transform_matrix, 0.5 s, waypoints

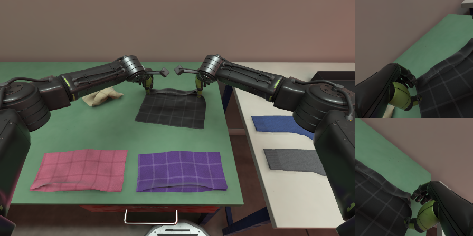R 658 -91 893, 3 1 -100, 100 -5 3, 46, tips 15 16 124, 21 77 125, 4 78 125, -13 78 122, -28 80 109. L 670 127 887, 6 0 -100, -100 4 -6, 23, tips 15 -28 124, 21 -65 126, 4 -66 126, -12 -67 122, -28 -68 109. Base. Head 0 52. Camera 101 1 1403, 62 0 -79, 0 -100 0
right matrix: 0.046 0.998 0.031 0.658 0.999 -0.046 0.010 -0.091 0.011 0.031 -0.999 0.893; gripper: 0.046; thumb: 0.015 0.016 0.124; index: 0.021 0.077 0.125; middle: 0.004 0.078 0.125; ring: -0.013 0.078 0.122; little: -0.028 0.080 0.109
left matrix: -0.041 -0.997 0.060 0.670 -0.999 0.042 0.002 0.127 -0.004 -0.060 -0.998 0.887; gripper: 0.023; thumb: 0.015 -0.028 0.124; index: 0.021 -0.065 0.126; middle: 0.004 -0.066 0.126; ring: -0.012 -0.067 0.122; little: -0.028 -0.068 0.109
base: 0.000 0.000 0.000
head: 0.004 0.900

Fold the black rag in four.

right matrix: 0.131 0.991 0.005 0.647 0.991 -0.131 0.009 -0.091 0.009 0.003 -1.000 0.856; middle: 0.004 0.077 0.125
left matrix: -0.140 -0.984 0.108 0.670 -0.990 0.141 -0.005 0.123 -0.010 -0.107 -0.994 0.839; gripper: 0.019; thumb: 0.015 -0.030 0.124; index: 0.021 -0.064 0.126; middle: 0.004 -0.064 0.125; ring: -0.012 -0.065 0.122; little: -0.028 -0.067 0.109
head: 0.003 0.900
